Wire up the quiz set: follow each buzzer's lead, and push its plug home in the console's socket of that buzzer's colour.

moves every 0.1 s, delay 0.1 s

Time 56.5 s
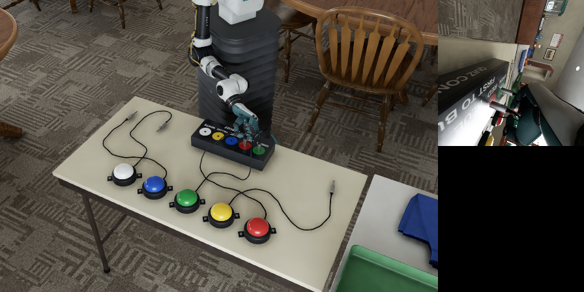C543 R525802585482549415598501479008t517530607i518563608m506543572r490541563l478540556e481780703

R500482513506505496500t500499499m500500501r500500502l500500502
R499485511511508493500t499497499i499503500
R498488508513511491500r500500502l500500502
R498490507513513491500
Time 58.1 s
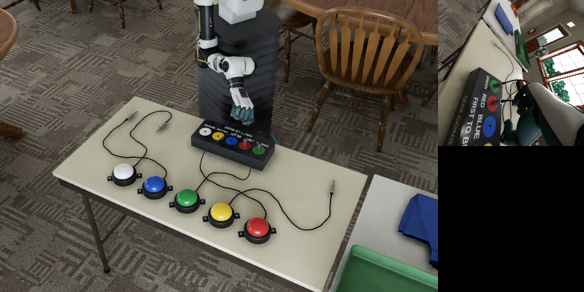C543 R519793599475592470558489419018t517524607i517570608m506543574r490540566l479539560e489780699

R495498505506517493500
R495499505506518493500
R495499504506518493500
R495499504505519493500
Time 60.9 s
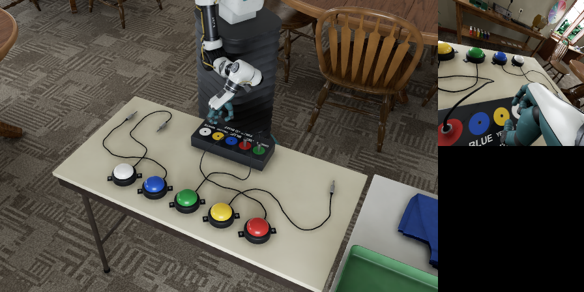C543 R501798604506598480406498465018t517524607i517570608m506543574r490540566l479539560e495779693

R491502503493519500500
R491502503493519500500
R492502503492518500500
R492503503491519500500
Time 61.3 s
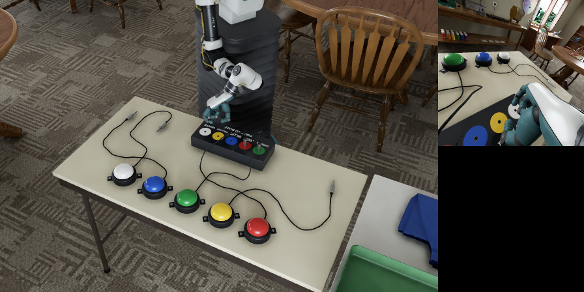C543 R497799604500595470400497491018t517524607i517570608m506543574r490540566l479539560e495779692

R492503504491518501500
R491503504491518501500
R491504505491518501500
R491504505490518501500
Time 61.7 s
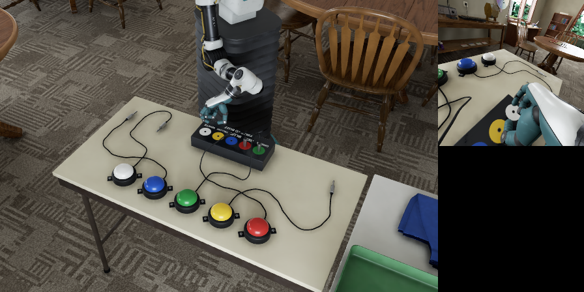C543 R493801605490591460401496516018t517524607i517570608m506543574r490540566l479539560e496779692

R492504505490518502500
R493504505490517502500
R494504505491515502500
R495504505492512502500
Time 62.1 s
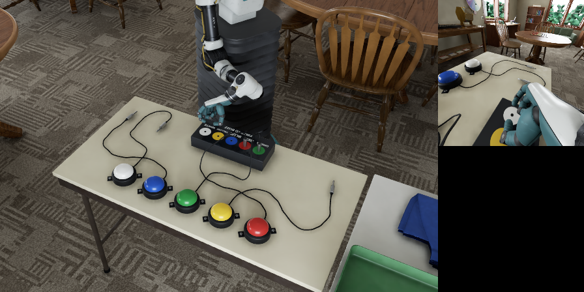C543 R489802606478585452408498539018t517524607i517570608m506543574r490540566l479539560e496778692

R495505504495508501500
R495505504497505501500
hold
R499500502
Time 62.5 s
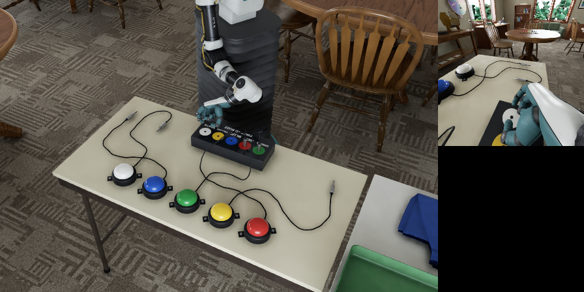C543 R487805608471581449413499549018t517524607i517570608m506543574r490540566l479539560e496778692

hold
hold
B498499500
B492496500
B484491500
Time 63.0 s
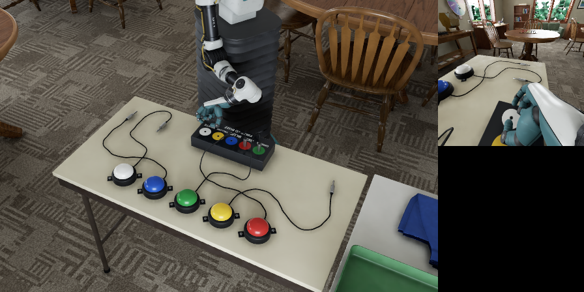C543 R487805608471581449413499549018t517524607i517570608m506543574r490540566l479539560e495779693

B475486499
B468481499
B461478499
B457476499
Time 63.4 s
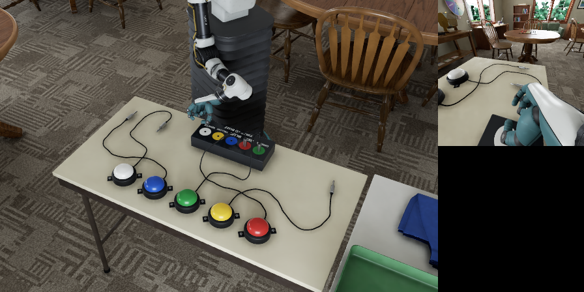C543 R475805614471581449413499549018t517524607i517570608m506543574r490540566l479539560e485779698

B455475499
B456475499
B456476499
B459477499
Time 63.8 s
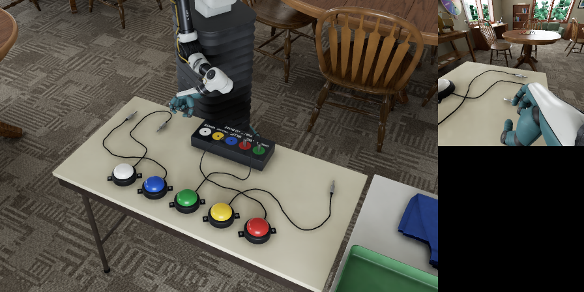C543 R456805625471581449413499549018t517524607i517570608m506543574r490540566l479539560e467779708

B465480499
B471483499
B478488499
B487493500
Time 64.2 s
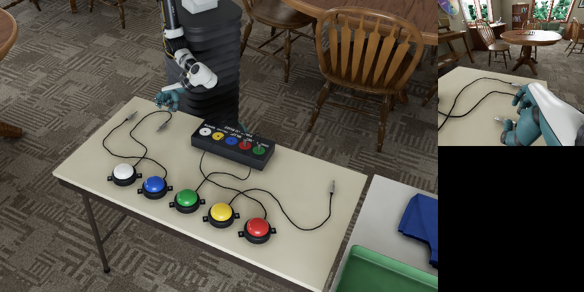C543 R441805633471581449413499549018t517524607i517570608m506543574r490540566l479539560e452779717

hold
hold
hold
hold
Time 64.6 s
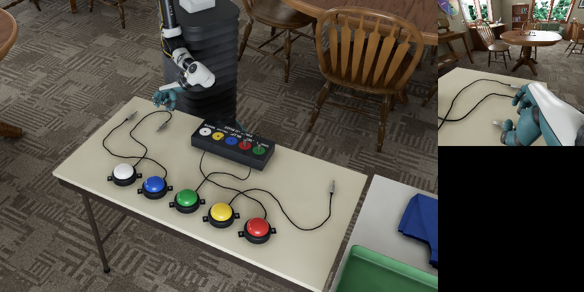C543 R440805634471581449413499549018t517524607i517570608m506543574r490540566l479539560e449779719

R498499501
hold
hold
hold
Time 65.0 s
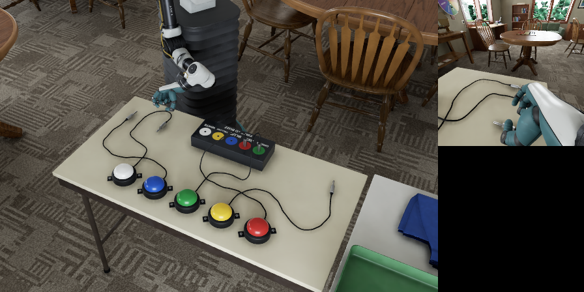C543 R440805634471581449413499549018t517524607i517570608m506543574r490540566l479539560e449779719

hold
R501508501
R501519501500501500500
R501529502
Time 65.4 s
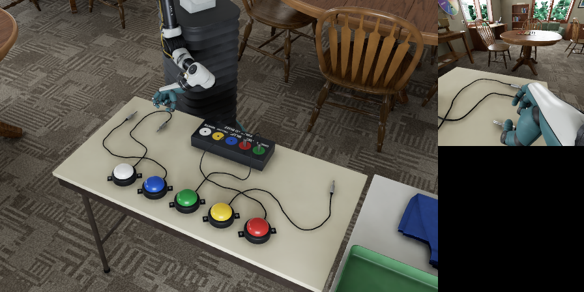C543 R440807634470581449413499549018t517524607i517570608m506543574r490540566l479539560e449779719

R501530501
R501525501
R501518501499500499500
R501509501
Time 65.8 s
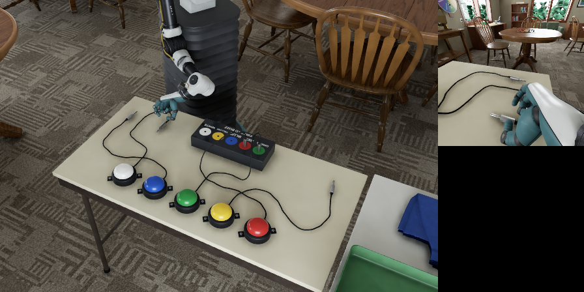C543 R440818634470581449413499550018t517524607i517570608m506543574r490540566l479539560e449779719

hold
hold
hold
R501504500501500500500
R502510499501499500500
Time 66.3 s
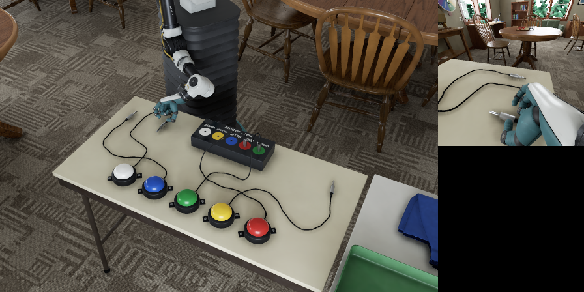C543 R440820634471581449413500550018t517524607i517570608m506543574r490540566l479539560e449779720

R502513498
R501512499
R501510500
R500508501t500501500i500499500
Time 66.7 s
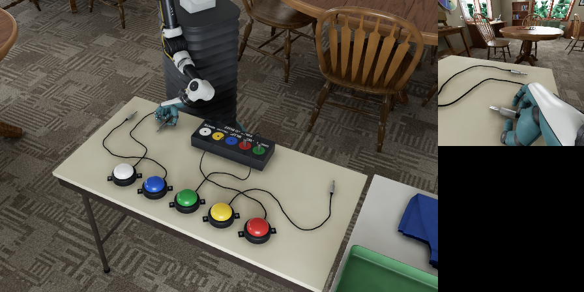C543 R440825634471581449413500549018t517524607i517570608m506543574r490540566l479539560e450778719

R501506501t500503499i500497499r500500499l500500499
R500504501t500501500i500499500r500501500l500501500
Rt501504499i501496499r500500499l500500499
Rt501507498i501493498m500500497r500500497l500500498
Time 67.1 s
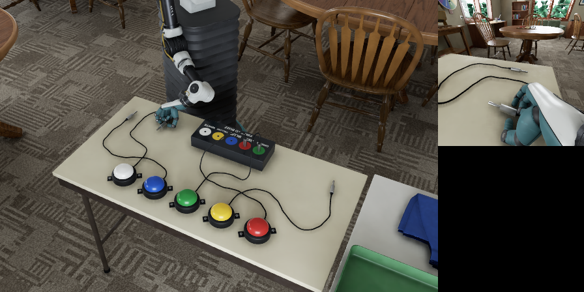C543 R440827634471581449413500549015t517526606i517568607m506543573r490540566l479539559e450778718

Rt501510497i502491496l501500497
Rt500502501i500496501m500501502r500500501l500500501
Ri500498503
Rt499496501i499501502
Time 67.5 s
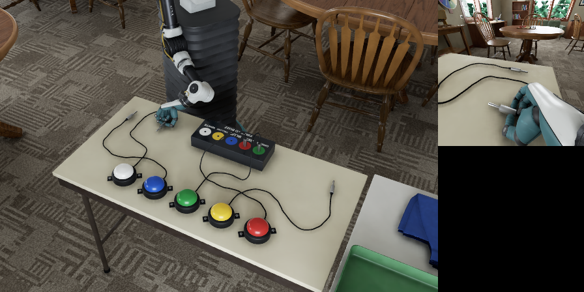C543 R440828634471582450413500549005t518533605i518561606m506543572r490540564l479539558e450778718

Rt501503498i501495498m500500499r500501499l500501500
Rt501509496i502491495m500500497r500500497l500500498
Rt501510497i502490496m500500497r500500497l501500497
Rm500500497r500500497l501501498
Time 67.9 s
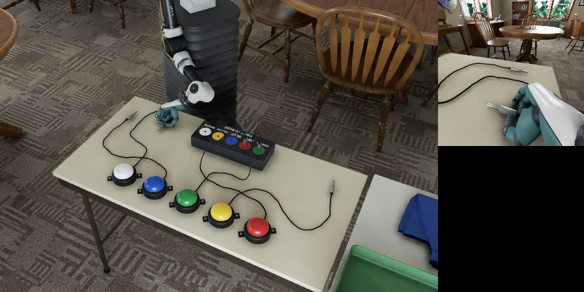C543 R440828634471582450413500549003t518533605i519558606m506544571r490540564l479539557e450778718

Rt501509497m500500497r500500497l501501498
Ri501491496m500500497r500500497l500500498
Rt500509496m500500497l500500498
Ri502490495m500500497r500501497l500500498
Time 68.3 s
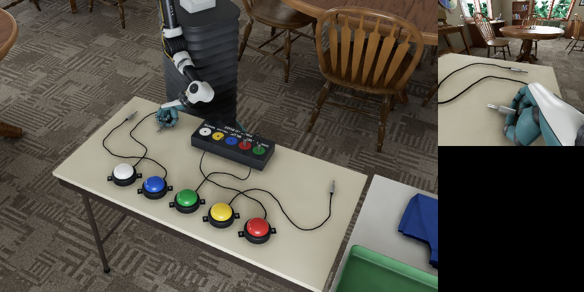C543 R440828634471582450413500549002t518534606i519558607m506544567r490540560l479540554e450778718

hold
R502495500t501510495m500501498r500501498l500501498
R503484498501499500500
R504477496504495499500t501509496i500491495m500501498r500501498
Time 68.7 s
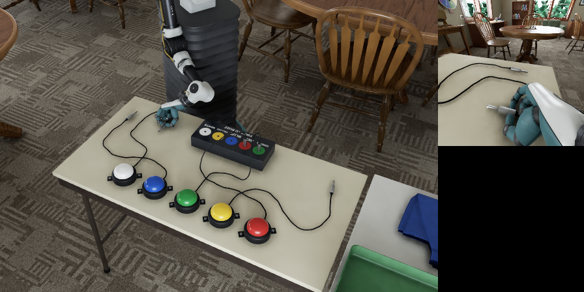C543 R440827634471582450413500549002t518534606i520558608m506544564r490541558l479541552e450778718

R504477495508490498500t500505498i499494497l500501499
R505481495510486497500t500504498i499495498
R505484495511484496500r499501499
R505485494511483496500
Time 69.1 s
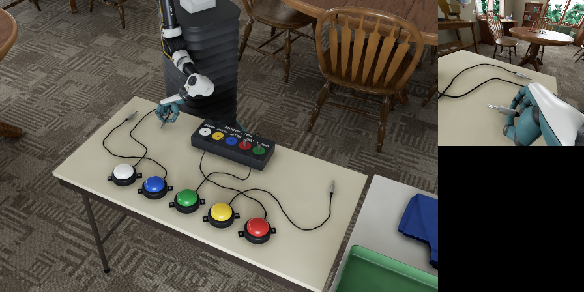C543 R443819632481587455407498536003t517534606i518558608m506545562r490542556l478542551e449778718

R505487493511482497500
R506487493510482497500
R507488493509482497500
R507489493509481497500
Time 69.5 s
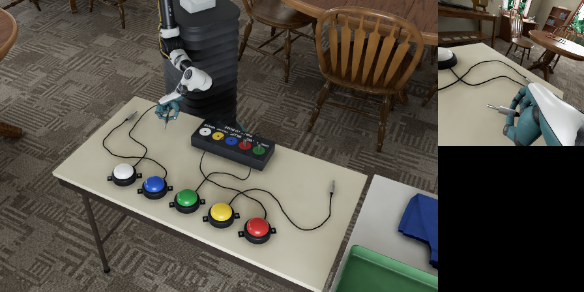C543 R445815629495594466401499513003t517534606i518558608m506545562r490542556l478542551e446778717

R507490493509481498500
R507490493508481498500
R507490493507481499500
R507490493507480499500
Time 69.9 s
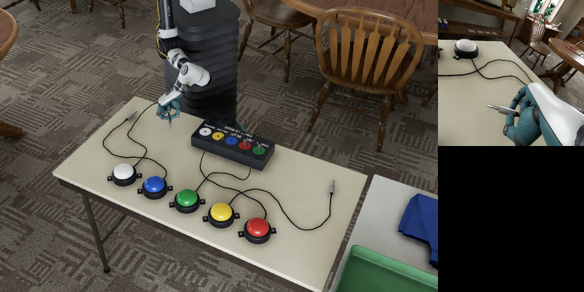C543 R448812627505597477401502488003t517534606i518558608m506545562r490542556l478542551e444778716

R508490493507481499500
R508490493507481499500
R508490493506480500500
R508491493505479500500
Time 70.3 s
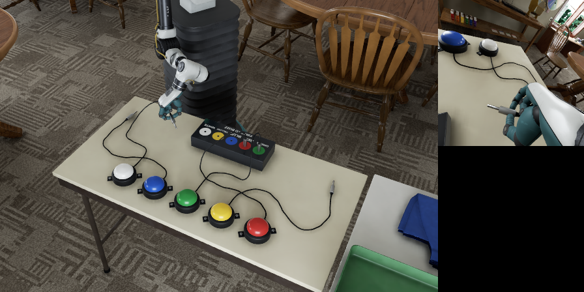C543 R451809624511599489407506463003t517534606i518558608m506545562r490542556l478542551e442778713

R508492494504480500500
R508492494504480500500
R509492494504480501500
R509492493503479501500
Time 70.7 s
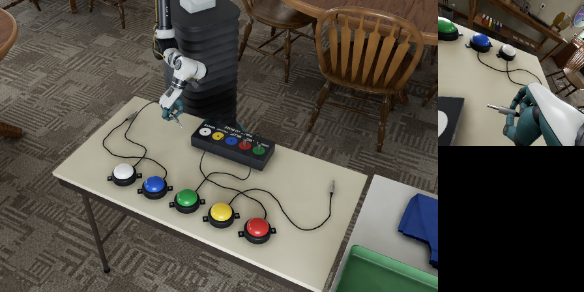C543 R454806621513599498421509439003t517534606i518558608m506545562r490542556l478542551e440777711

R509492494502480501500
R509492494502479502500
R509492494502479502500
R509492494501479503500
